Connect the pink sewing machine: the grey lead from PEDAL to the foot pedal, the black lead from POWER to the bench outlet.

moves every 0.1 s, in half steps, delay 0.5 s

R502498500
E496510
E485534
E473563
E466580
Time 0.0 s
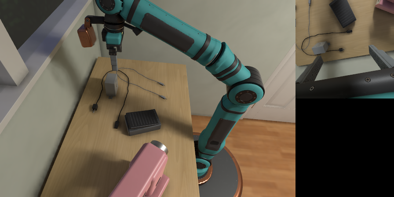C549 R479613401500600500497500400110

E469575
E479550
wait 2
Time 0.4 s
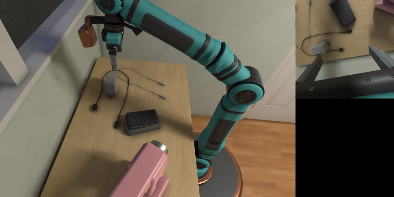C549 R479613401500600500497500400110

hold
hold
hold
hold
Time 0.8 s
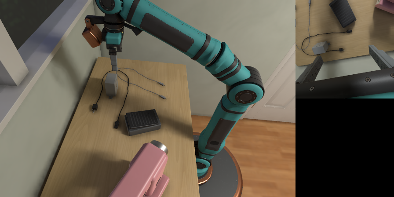C549 R479613401500600500497500400110

B499499500
B496495500
B491487500
B484477500
B477468500
B472461500
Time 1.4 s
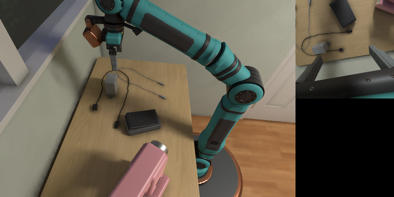C549 R479613401500600500497500400110

B468455499
B464450499
B461447500
B460445500
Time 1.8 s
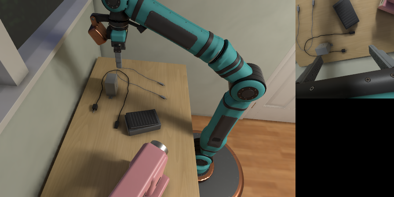C549 R484613407500600500497500400110

B460444500
B461445499
B463449499
B466453500
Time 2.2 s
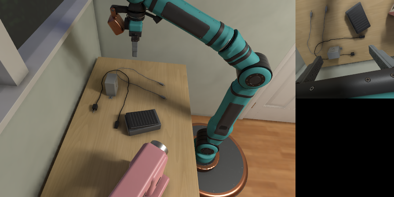C549 R499613427500600500497500400110

R502498496 B470459500
B475466500
B481474500
B488482500
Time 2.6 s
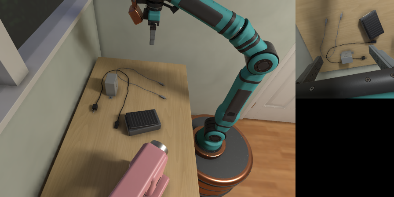C549 R516613450500600500496500400110

hold
hold
hold
hold
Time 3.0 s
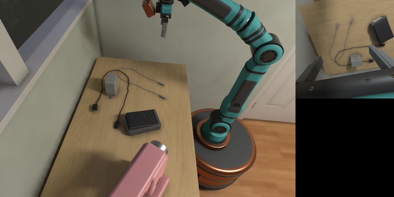C549 R529613466500600500496500400110

hold
hold
hold
R502508498500492502460
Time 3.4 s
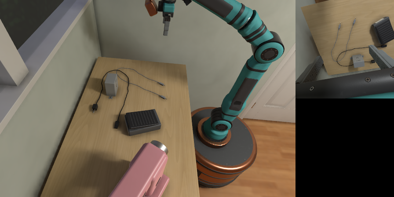C549 R531614468500600500496500400110

R502518496500482506460
R502536492500466512460
R500552488498452516460
R501568484497438520500
R498580482494430521500
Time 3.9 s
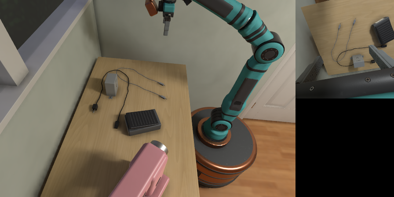C549 R531613469500600500497500400110

R500584480491424525500
R500588479489420524500
R503588477486418522500
R504590477485418519500
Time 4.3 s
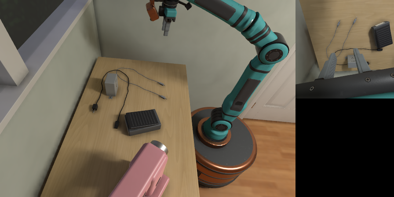C549 R531620467495600499515500401040

R503590475483418517500
R505592477484418515500
R506592476484418512500
R509592477484416509500
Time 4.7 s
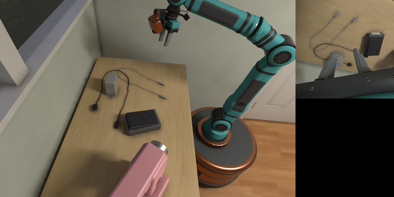C549 R530633464485598490554499416040

R508592477485416506500
R511592479486416503500
R511592480485416500500
R513590480486416498500
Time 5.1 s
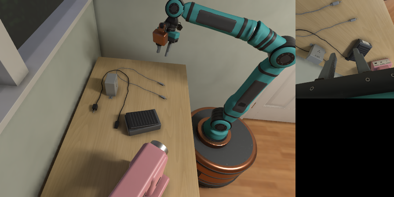C549 R531648461484595474585500448040

R513590482484416497500
R513590483484416495500
R515588485483416493500
R515588486484418491500
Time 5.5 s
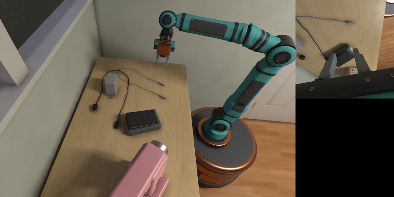C549 R532663457496592462600500491040

R515586487483424488500
R514584485484434488500
R510578483485450486500
R510570480488468486500
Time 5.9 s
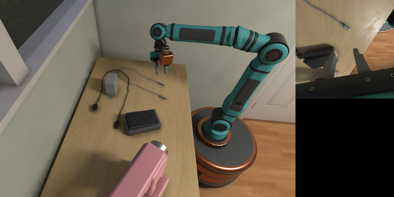C549 R533678454517589457593500536040

R508556482490484490500
R505540485493494492500
R505524491
hold
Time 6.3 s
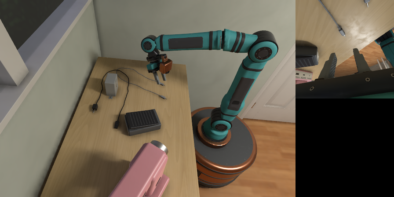C549 R535691452538584461571500570040

hold
hold
hold
hold
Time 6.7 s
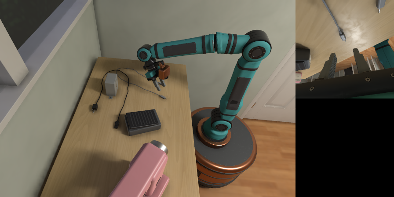C549 R536700450547579461564500577040

hold
R503496500
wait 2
R505510496499498498500
R509526492496496495500
R512548490494494492500
R514560489492494491500
R514560492491496489500
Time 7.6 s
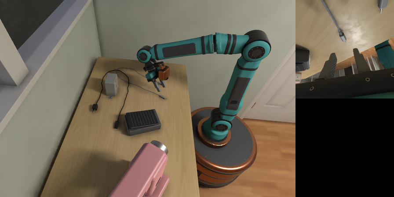C549 R537701449548579461564500577040

R509552495491498489500
R508538497493498491500
R503526498
R503514498498500497500
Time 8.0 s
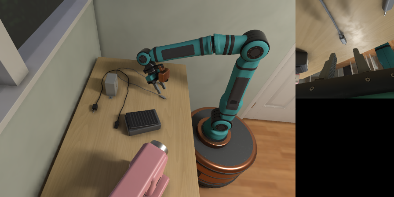C549 R538706448550577460562500578040

R502506499
hold
hold
hold
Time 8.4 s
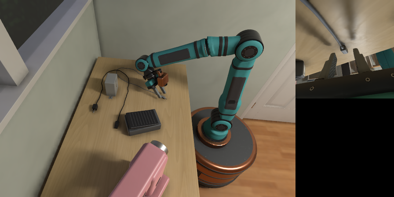C549 R539714447555572458561500579040

R502498499500500500460
hold
hold
hold
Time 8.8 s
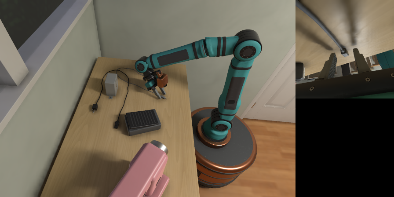C549 R539716447556571457561500579040

R503496500
R503484500502500503500
R502468499506500508500
R499442488512506516500
R500426470518514524500
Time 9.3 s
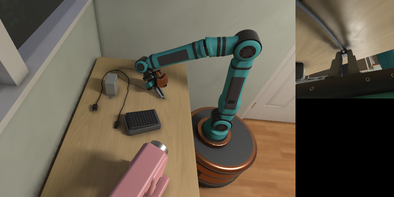C549 R539716447556571457561500579013

R503426432526532528500
R506440393531550532500
R509456359529564527500
R512466343526572523500
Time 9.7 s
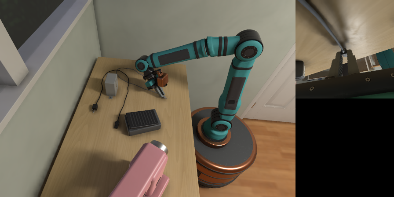C549 R539713447555573458561500579013

R513474334517578514500
R515478331510580510500
R513482328502582505500
R511486328495582502500
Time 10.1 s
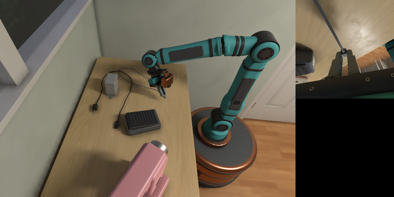C549 R539703436536585462574498567013

R505490325485584502500
R502494326477584502500
R498496328470582505500
R497498334462578509500
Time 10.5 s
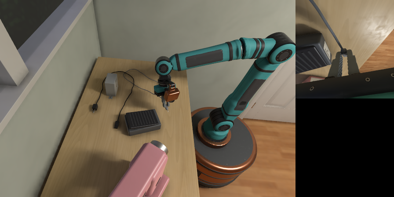C549 R541699411514592462595499532013

R492504347460570513500
R487510364459560518500
R482524391467542515500
R479534417475524513500
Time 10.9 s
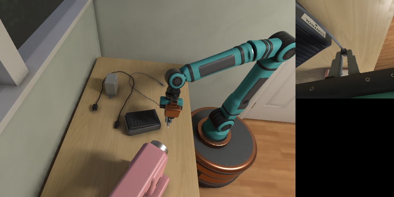C549 R541698384494589455599500488013

R479536443484512509500
R482530464
R490518480495502503500
hold
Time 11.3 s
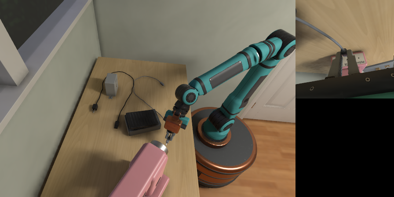C549 R539699360470578446588501452013

hold
hold
hold
hold
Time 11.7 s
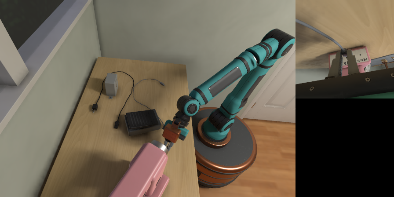C549 R536704351462572442584500446013

hold
R511500491
R519502478
R532506460
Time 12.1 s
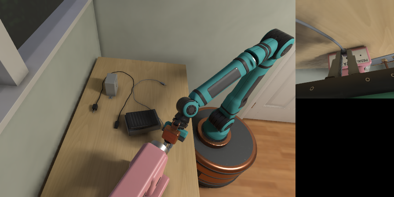C549 R535705350462571441584500446013

R539508446
R530508440
R520506442
R506502453
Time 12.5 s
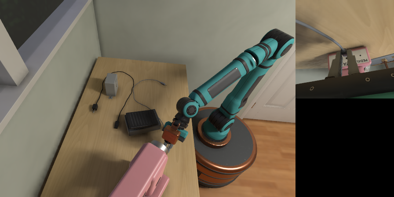C549 R536705349462571441584500446013

R497500466
R495498482498502501500
hold
hold
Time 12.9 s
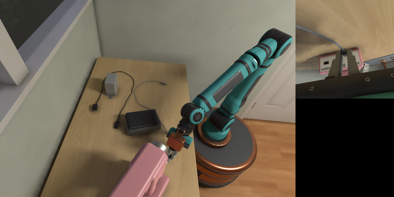C549 R541707341462571441584500446013

R503498501500500500500
hold
hold
hold
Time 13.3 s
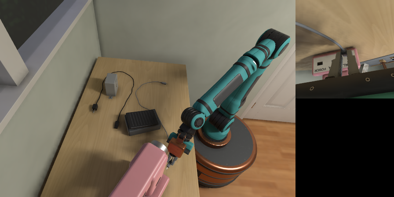C549 R540707336462571441584500445013

hold
R501496502
hold
R502496503
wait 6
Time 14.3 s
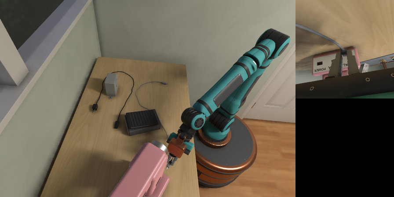C549 R540707336461571441584500445013

R493498490
R486500478
R479500468
R480500465
R483498470
R486496475498500501500
R488498482
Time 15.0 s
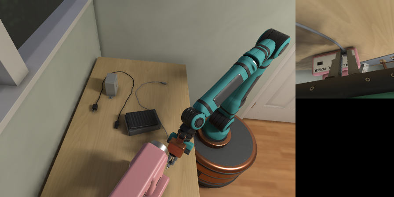C549 R540707336461571441584500445013

R489498483
R489498483498500501500
R487500480
R488500482
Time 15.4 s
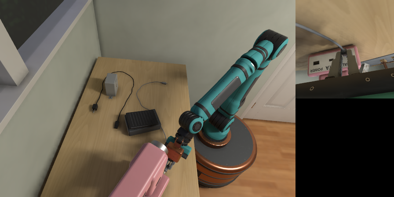C549 R537708331461571441584500445013

R489502483497502502500
R490502485
hold
hold
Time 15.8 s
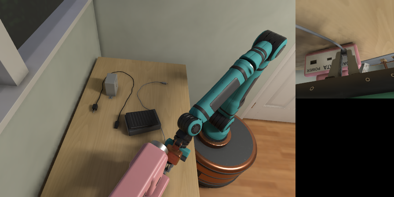C549 R535708328461571441584500445013

hold
R497500495
R499498498
R500498500
